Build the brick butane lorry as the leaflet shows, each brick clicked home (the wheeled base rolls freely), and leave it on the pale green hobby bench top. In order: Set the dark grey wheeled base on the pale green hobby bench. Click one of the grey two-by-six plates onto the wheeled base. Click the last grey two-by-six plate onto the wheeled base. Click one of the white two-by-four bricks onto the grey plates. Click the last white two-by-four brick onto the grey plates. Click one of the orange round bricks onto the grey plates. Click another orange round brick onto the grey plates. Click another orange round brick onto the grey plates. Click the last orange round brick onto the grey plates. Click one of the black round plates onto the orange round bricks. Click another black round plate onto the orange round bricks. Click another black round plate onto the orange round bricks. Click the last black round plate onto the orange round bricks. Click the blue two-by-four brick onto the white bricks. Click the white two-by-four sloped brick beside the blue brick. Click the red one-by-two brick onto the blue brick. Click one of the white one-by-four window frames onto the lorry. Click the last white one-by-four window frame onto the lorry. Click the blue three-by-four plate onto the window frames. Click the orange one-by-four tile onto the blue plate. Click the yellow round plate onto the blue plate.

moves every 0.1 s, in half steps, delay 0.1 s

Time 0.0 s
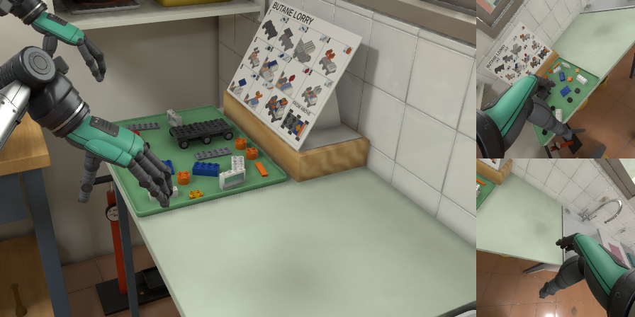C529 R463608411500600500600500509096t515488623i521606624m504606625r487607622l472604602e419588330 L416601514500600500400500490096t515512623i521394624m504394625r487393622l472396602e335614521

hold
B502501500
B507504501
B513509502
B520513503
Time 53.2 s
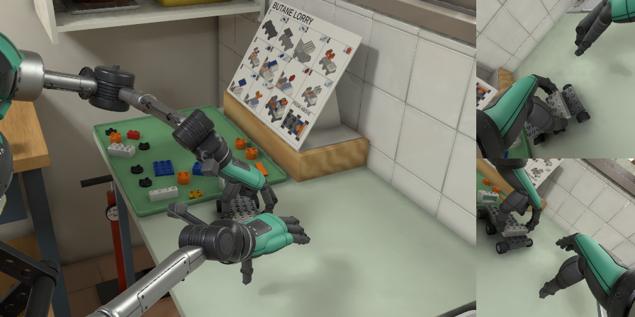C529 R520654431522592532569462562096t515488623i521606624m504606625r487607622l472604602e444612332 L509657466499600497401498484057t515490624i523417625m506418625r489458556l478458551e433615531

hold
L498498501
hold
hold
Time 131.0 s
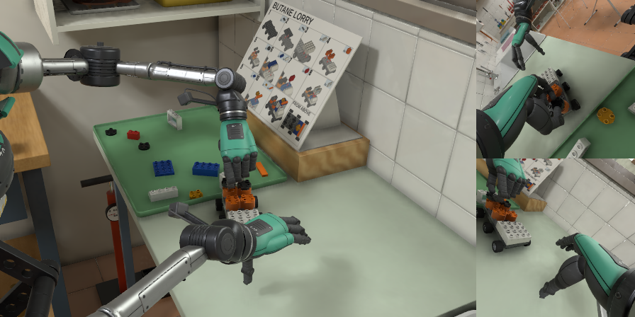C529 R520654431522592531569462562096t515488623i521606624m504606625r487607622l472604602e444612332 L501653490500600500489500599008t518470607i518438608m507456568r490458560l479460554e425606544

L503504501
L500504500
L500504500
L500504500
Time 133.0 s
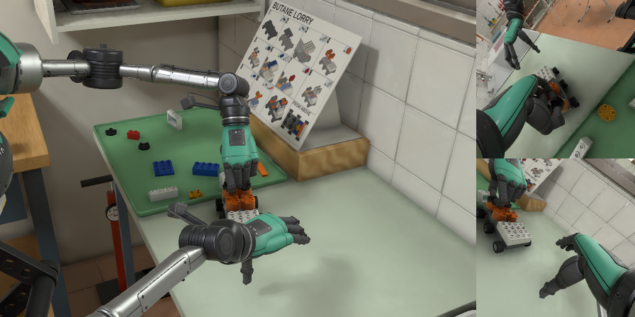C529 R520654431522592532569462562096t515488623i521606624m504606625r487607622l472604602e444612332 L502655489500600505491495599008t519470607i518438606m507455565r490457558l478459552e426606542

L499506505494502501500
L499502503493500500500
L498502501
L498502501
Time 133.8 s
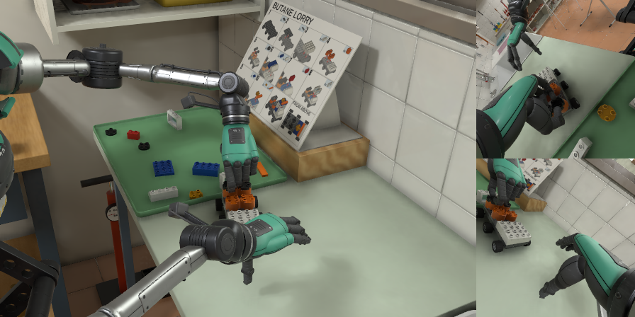C529 R520654431522592532569462562096t515488623i521606624m504606625r487607622l472604602e444612332 L502655490500600500491500600008t519470607i518439608m507455564r490457558l478459552e425606543

L500500500t499498499i500503499
L499498498t500500499i500501500
L499498498499500498500t500501500i500499500
L498494501t500502500i500498500
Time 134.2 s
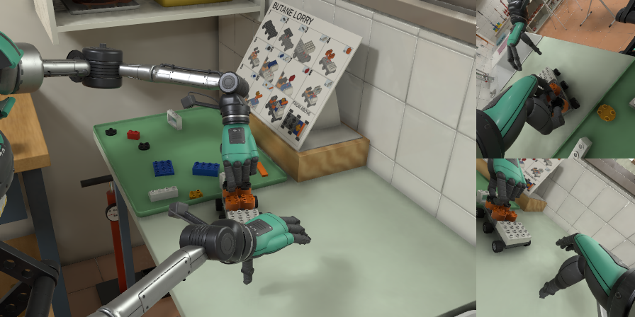C529 R520654431522592532569462562096t515488623i521606624m504606625r487607622l472604602e444612332 L501655490500600500492500600008t518470607i518439608m507455564r490457558l478459552e425606543

L494478506500504500500t500503501i500497500
L486466515500510500500t499506501i499493500m500501503r500500502l500500502
L466474541500526500500t499505500i499493500m500501505r500502503
L445490568500542500500t499503499m499500506r500501503l501502503
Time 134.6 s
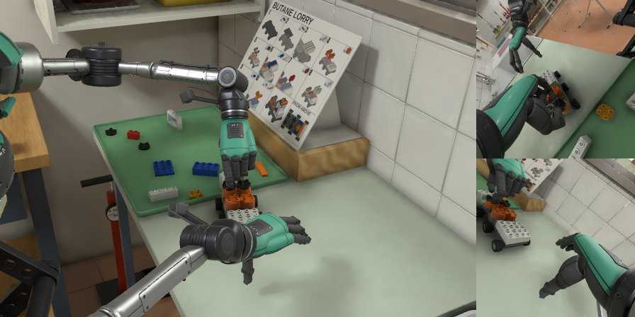C529 R520654431522592532569462562096t515488623i521606624m504606625r487607622l472604602e444612332 L500651491501600500495500600014t518474608i518435608m507455565r490458558l478459553e425605544

L431504583499552503500m499500506r501503504l500501503
L427512588499556503500m500500505l500500503e467492527
L425516589501556502500r500501503l500500503
L425516589501556502500r500499503l501501503
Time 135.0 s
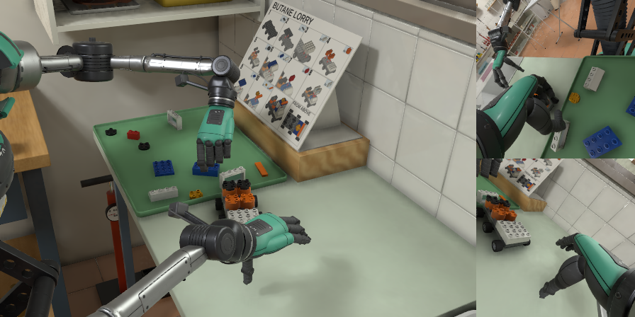C529 R520654431522592532569462562096t515488623i521606624m504606625r487607622l472604602e444612332 L485651509501600499533500594019t517477607i517430608m506456573r490461563l478460557e416604551

L425516589501556502500m500500501
L425516589501556502500
L425516589502558503500
L425516589502558503500
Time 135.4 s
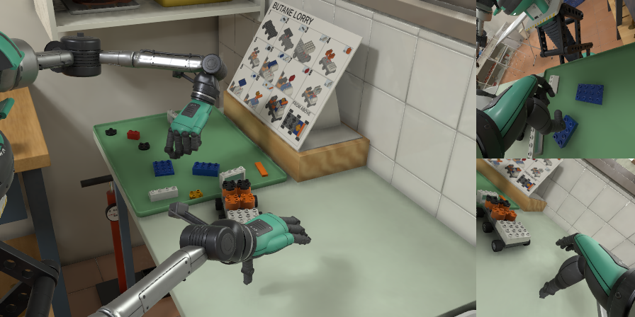C529 R520654431522592532569462562096t515488623i521606624m504606625r487607622l472604602e444612332 L472654525501600499563500578019t517477607i517430608m506456574r490460565l479461559e409603555

L425514589501556502500
L426514591501556502500e448480522
L425518589501556502500e447478520
L427520585501554502500e447478517
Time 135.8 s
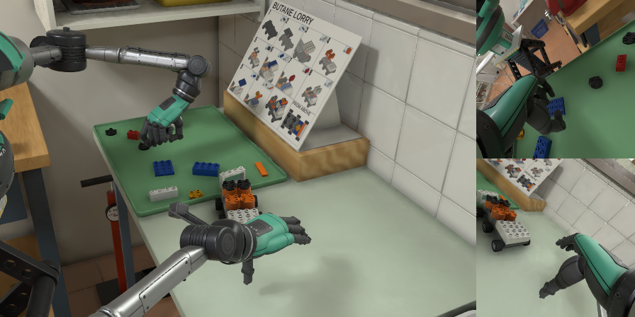C529 R520654431522592532569462562096t515488623i521606624m504606625r487607622l472604602e444612332 L455657545501600499591500542019t517477607i517430608m506456574r490460566l479461559e397599560

L438524572501546502500e454484513
L456528554501534502500
L476532530503520501500
L491532512
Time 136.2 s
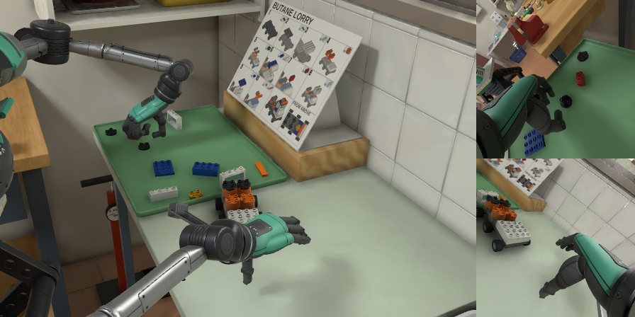C529 R520654431522592532569462562096t515488623i521606624m504606625r487607622l472604602e444612332 L443663558500600499599500514019t517477607i517430608m506456574r490460566l479461559e389597562

L498520501
hold
hold
hold
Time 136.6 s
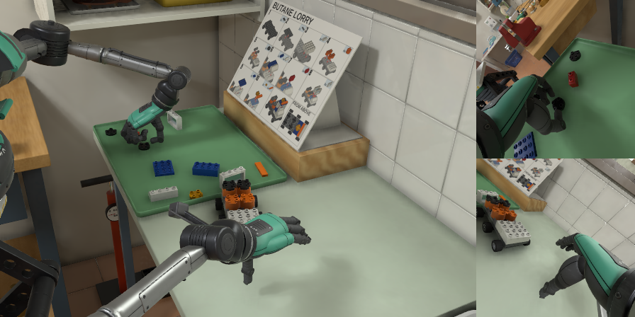C529 R520654431522592532569462562096t515488623i521606624m504606625r487607622l472604602e444612332 L443666559500600500599500512019t517477607i517430608m506456574r490460566l479461559e389598562

L498506501500498500500t500495500i500505500
L499510503500496500500
L498508501500496500500i500505500
Lt500498500i501505500
L500500500i501505500
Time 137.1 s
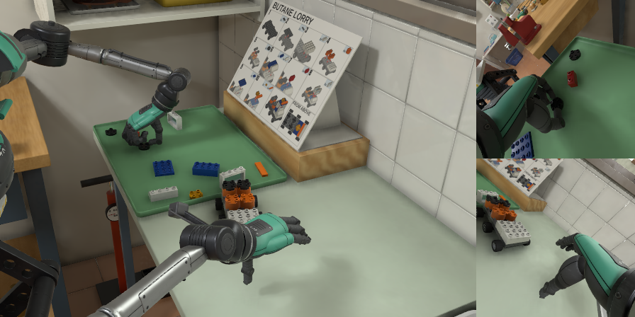C529 R520654431522592531569462562096t515488623i521606624m504606625r487607622l472604602e444612332 L443668559500600500599500515012t517472607i517435608m506456574r490460566l479461559e389598562

L500500500t500498500i501505500
hold
Lt500499499i500502499m500500499
Lt500496498i500505498m500500497r500500497l500500497
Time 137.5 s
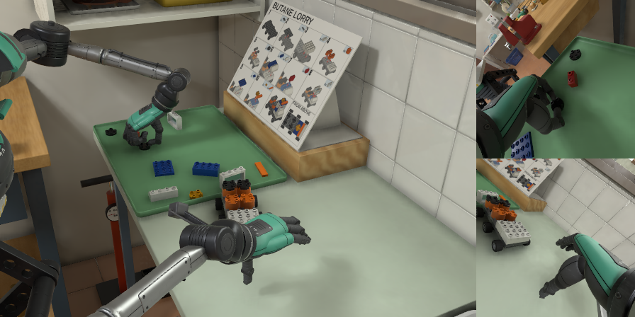C529 R520654431522592532569462562096t515488623i521606624m504606625r487607622l472604602e444612332 L443668559500600500599500515009t517471607i518439608m506456574r490460566l479461559e389598562

hold
L500496500t501497499i501503499m500500497
L504482495500496500500m500500497r500500497l501499498
L514464485500490500500m500500497
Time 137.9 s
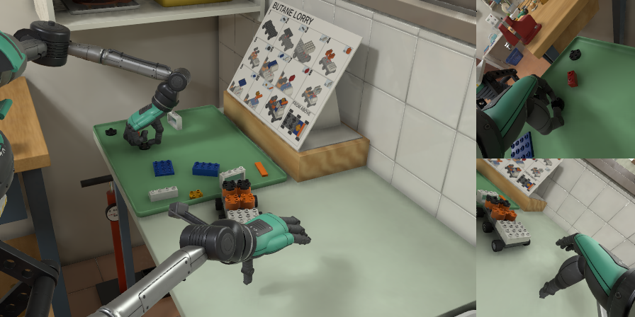C529 R520654431522592532569462562096t515488623i521606624m504606625r487607622l472604602e444612332 L443667559500600500599500515008t518470607i518439609m507456571r491460563l479461557e389598562

L534462459500478500500t500499498r499499498l500499498
L553468436500466500500
L566476423500458500500
L572480418500454500500
